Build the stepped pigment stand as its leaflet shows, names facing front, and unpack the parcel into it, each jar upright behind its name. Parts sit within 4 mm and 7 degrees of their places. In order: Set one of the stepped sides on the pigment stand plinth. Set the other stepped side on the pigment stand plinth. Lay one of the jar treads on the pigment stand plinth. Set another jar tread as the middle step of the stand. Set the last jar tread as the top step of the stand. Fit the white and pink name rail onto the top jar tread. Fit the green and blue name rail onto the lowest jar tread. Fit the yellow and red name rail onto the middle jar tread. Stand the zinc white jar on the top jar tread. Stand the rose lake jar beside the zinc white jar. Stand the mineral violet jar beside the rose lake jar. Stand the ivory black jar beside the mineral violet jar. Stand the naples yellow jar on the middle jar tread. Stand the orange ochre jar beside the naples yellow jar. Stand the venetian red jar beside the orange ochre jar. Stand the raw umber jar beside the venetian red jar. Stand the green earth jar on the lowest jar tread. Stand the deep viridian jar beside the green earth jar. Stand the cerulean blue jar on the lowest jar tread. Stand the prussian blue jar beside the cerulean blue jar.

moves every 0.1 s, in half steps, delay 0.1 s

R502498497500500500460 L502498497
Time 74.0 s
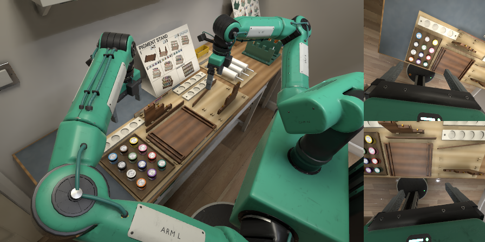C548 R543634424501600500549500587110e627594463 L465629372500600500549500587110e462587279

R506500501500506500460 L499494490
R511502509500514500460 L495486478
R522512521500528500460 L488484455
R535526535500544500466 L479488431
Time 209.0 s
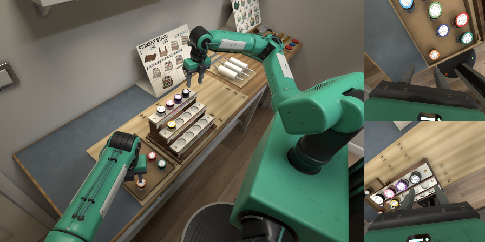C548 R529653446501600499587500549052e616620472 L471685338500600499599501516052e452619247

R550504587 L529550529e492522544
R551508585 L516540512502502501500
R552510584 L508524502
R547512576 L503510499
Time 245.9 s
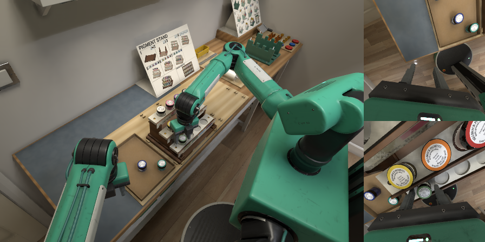C548 R515691389501600499587499549052e569626464 L461659312500600500594500533048e462615219

R501464498
R495444490500504500500
R486434480500508500500
R469452462500516500500
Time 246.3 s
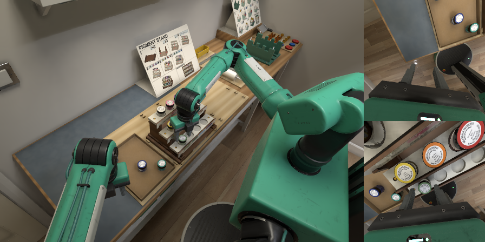C548 R514681387501600499588499547052e567620462 L461659312500600500594500533048e462615219

R454484446500524500500e432480461
R444516435500528500500e418494450
R443540432500528500500e418510447
R448556435499526502500e425526450
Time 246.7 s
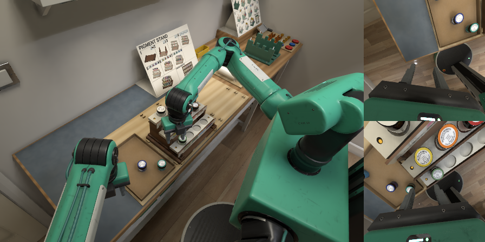C548 R503680375501600500595499530052e551619451 L460659312500600500594500533048e462615219

R455560444499524502500
R469556462499518502500
R485546479501510503500
R495528492
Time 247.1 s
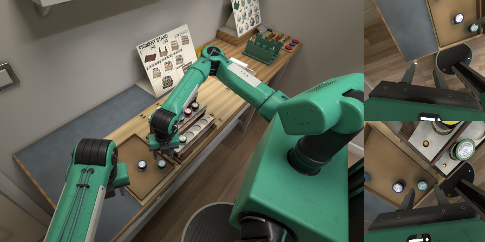C548 R494693364501600500599499515052e540625443 L460659312500600500594500533048e462615219

R501512498
hold
hold
R502500501
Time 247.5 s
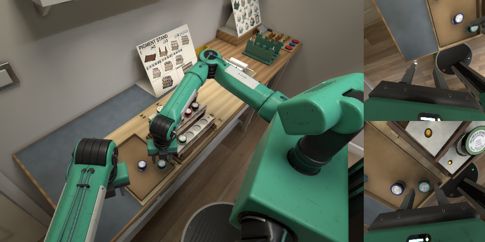C548 R494696364501600500599499514052e540626443 L461659312500600500594500533048e462615219

hold
hold
hold
R503508499
R502518501
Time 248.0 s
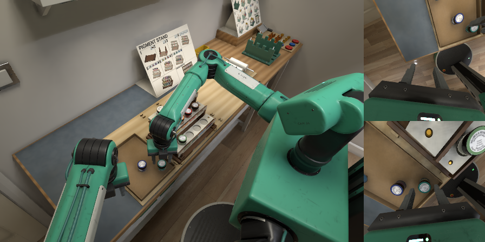C548 R494696364500600500599500515052e540627443 L460659312500600500594500533048e462615219

R502526501
R503528502
R504518500
R503508499
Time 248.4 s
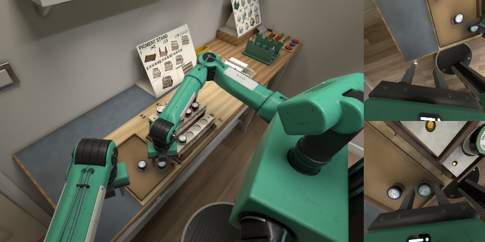C548 R494702364501600500599499515052e539630443 L460659312500600500594500533048e462615219

hold
hold
R502498501500500500460
R502498501500500500460
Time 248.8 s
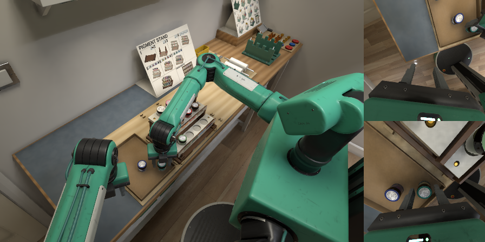C548 R494703364501600500599499515052e539630443 L460659312500600500594500533048e462615219

R502498501500500500460
R503498499499500502490
R503498499499500502490
R503498502500500500490
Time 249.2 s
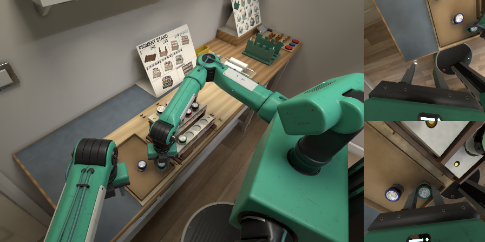C548 R494703363500600500599500515037e539630443 L460659312500600500594500533048e462615219

hold
R502498501
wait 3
R503482499
R503460502
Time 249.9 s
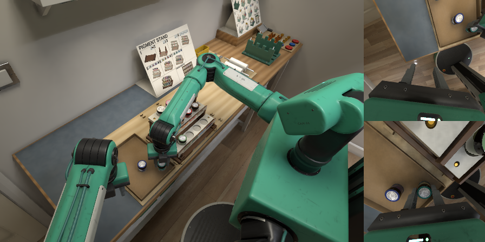C548 R494702364501600500599499515037e539629443 L460659312500600500594500533048e462615219

R509430508
R517408518500498500500
R529402529500496500500
R539406540500494500500e550452533
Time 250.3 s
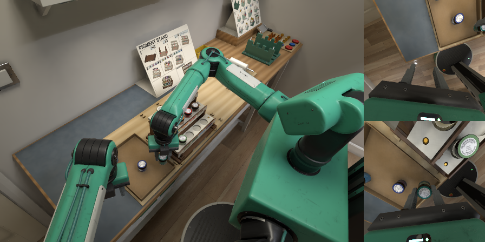C548 R496686366500600500599500516037e545620447 L460659312500600500594500533048e462615219

R548416553500492500500e565456542
R556430562499490497500e575470546
R564448572499488497500e586486551
R570470578501488498500e594500553
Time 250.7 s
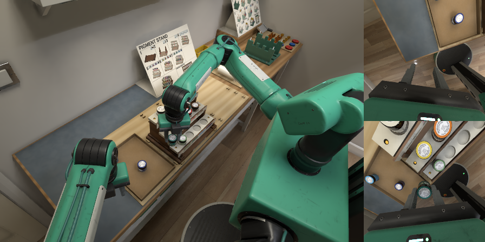C548 R507669379500600499598500522037e562613457 L461659312500600500594500533048e462616219

R570500578501488498500e599518553
R566530576501488498500e596534547
R552560560500490500500e578542534
R536578541500494500500
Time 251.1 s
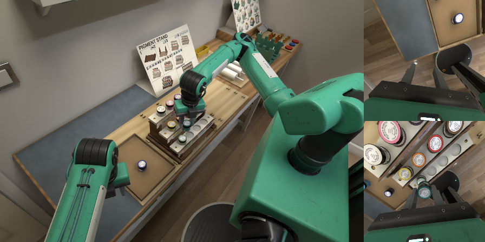C548 R519670394501600499595500530037e578617466 L461659312500600500594500533048e462615219

R521572520501496498500
R509554505
R504530500
R503512499
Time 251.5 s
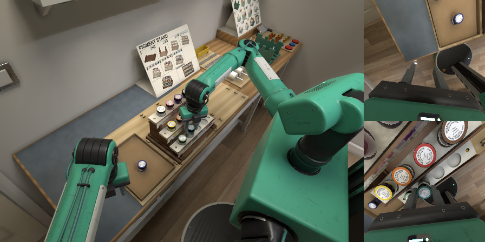C548 R524686399502600499594499533037e585626469 L461659312500600500594500533048e462616219

R500504500
hold
hold
R503498499
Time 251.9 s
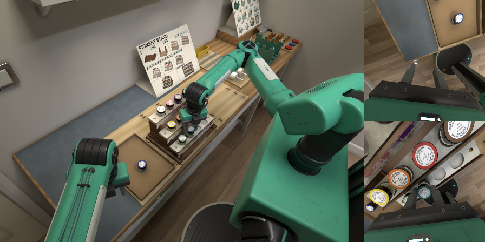C548 R524687399501600499594499533037e585626469 L461659312500600500594500533048e462616219

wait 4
R501500498
hold
hold
hold
R501506498
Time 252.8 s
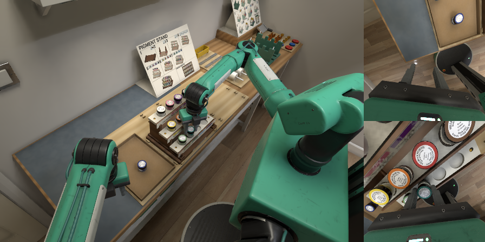C548 R524687399501600499594499533037e585626469 L461659312500600500594500533048e462616219

R501514498
R501514498
R503508499500500500510
R503502499499500502509
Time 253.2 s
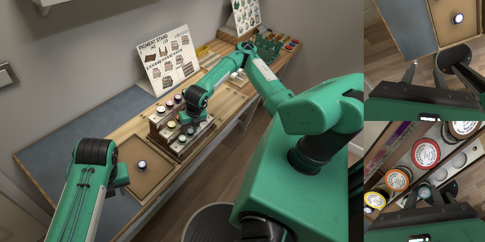C548 R524690399501600499594499533045e585628469 L461659312500600500594500533048e462616219

hold
hold
hold
hold
R502482501
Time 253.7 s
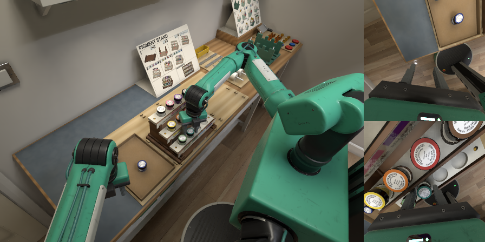C548 R524690399501600499594500533046e585628469 L461659312500600500594500533048e462616219

R500460500
R497430498
R490410494502500501506e489450491
R466408486
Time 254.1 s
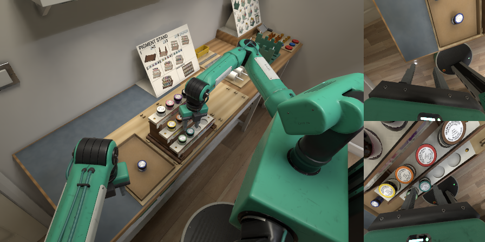C548 R523676399500600499594500533050e585621468 L461659312500600500594500533048e462616219

R441420478501502498500
R418446469
R404468465500502500500
R400486464
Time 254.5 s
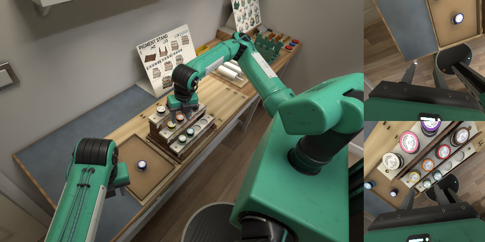C548 R508664393501600499595499532052e573615463 L461659312500600500594500533048e462615219

R400498464499502502500e414490449
R400510464499504502500e416498446
R400516464
R400524464501502503500
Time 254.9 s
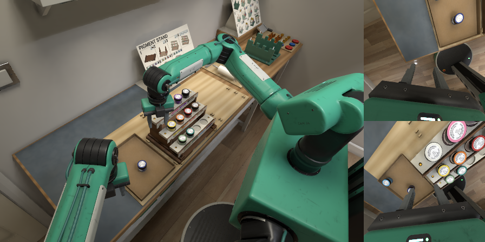C548 R486665385502600499595499530052e554612452 L461659312500600500594500533048e462616219

R402530465501502503500
R403538466
R405544468501502503500
R409550468501504503500
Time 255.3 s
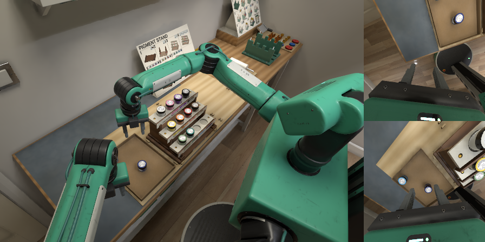C548 R461673376502600499596499529052e534618435 L460659312500600500594500533048e462616219

R415558471
R426570476
R439576481501502503500
R464568490
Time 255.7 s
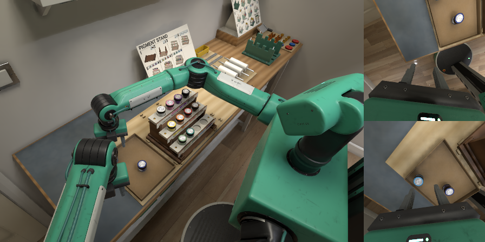C548 R444688370502600499596499527052e523627420 L460659312500600500594500533048e462615219

R486554496
R498534503
R503514502
R502504501
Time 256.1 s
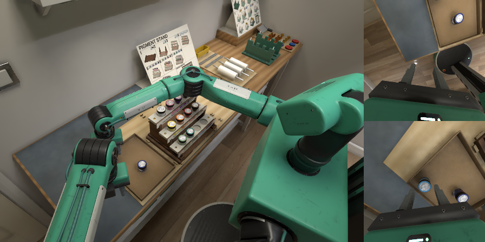C548 R442696370501600499596499527052e521631418 L461659312500600500594500533048e462615219

R502502501500500500500
hold
hold
hold
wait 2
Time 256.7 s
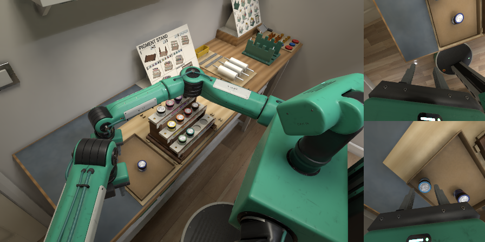C548 R442696370501600499596499527052e521632418 L460659312500600500594500533048e462616219

R503498502
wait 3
R504506500
R504518500
R503526502
R502526501
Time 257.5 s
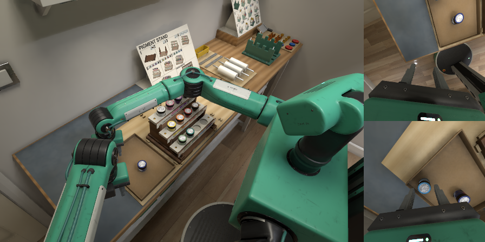C548 R442698370501600499596499527052e521633418 L461659312500600500594500533048e462616219

R502518501
R503508499
hold
hold
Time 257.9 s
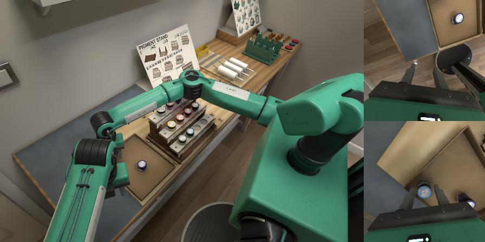C548 R442703370501600499596499527052e521635418 L460659312500600500594500533048e462615219

R503498502500500500460
R503498502500500500460
R502498501500500500460
R503498499500500500490
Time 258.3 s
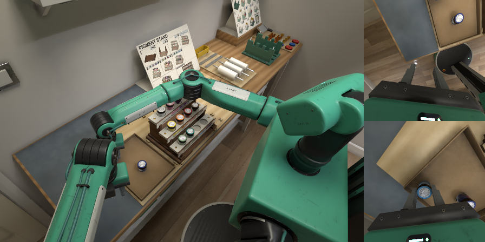C548 R442703370501600499596499527037e521635418 L460659312500600500594500533048e462615219

R503498499500500500490
R503498499500500500490
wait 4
R503482502
R503460502
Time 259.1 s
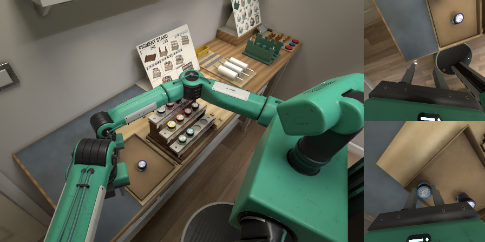C548 R442703370501600500596499527037e521635418 L460659312500600500594500533048e462616219

R503430502
R508406502
R524398507
R541402518e525444532
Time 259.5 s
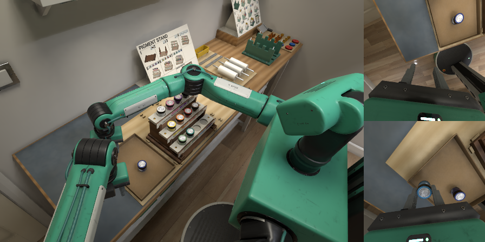C548 R443686370501600499596499527037e523625421 L460659312500600500594500533048e462615219

R561414526500498500500e538450549
R576428533e548460560
R587442537498498499500e555472567
R591452539e561474565
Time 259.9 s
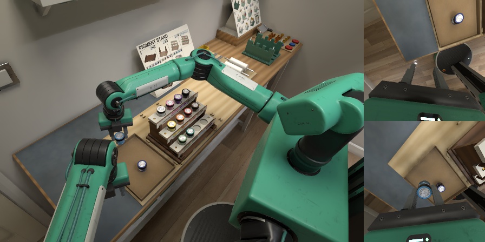C548 R455670375500600500596500528037e530617430 L461659312500600500594500533048e462615219

R597462541499498497500e567482567
R599468542e569488563
R600476543501498498500
R602484544
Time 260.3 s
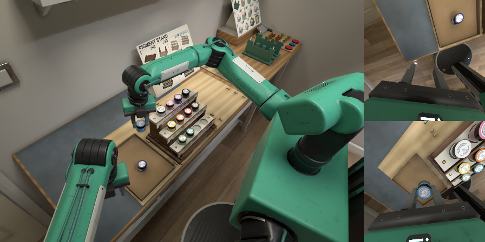C548 R477661385500600499596500529037e550611449 L461659312500600500594500533048e462616219

R605490543498498499500
R605496543498498499500
R602502544
R602510544501498498500e592510545
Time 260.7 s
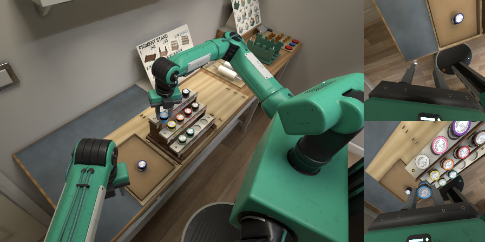C548 R500659395500600499595500531037e569613461 L461659312500600500594500533048e462616219

R600518543e594514539
R597528541499498497500e596524535
R594544539499496497500
R584558535
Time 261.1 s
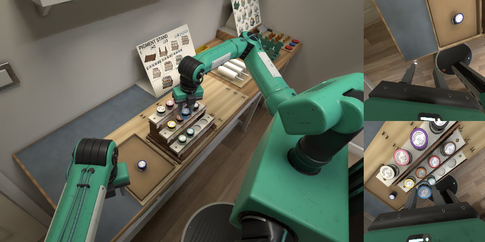C548 R521664404501600499595500532037e591618469 L461659312500600500594500533048e462616219

R565574528
R543582517
R524572507500500500500
R509554501
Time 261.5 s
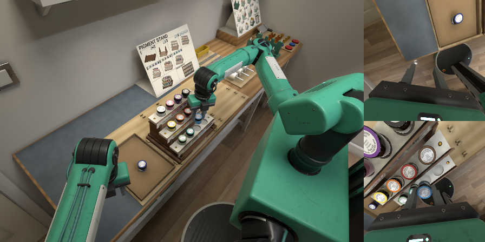C548 R533679410501600499594499533037e601625472 L461659312500600500594500533048e462616219

R501532498e499510502
R501512498e497502501
R501502498
R503502499
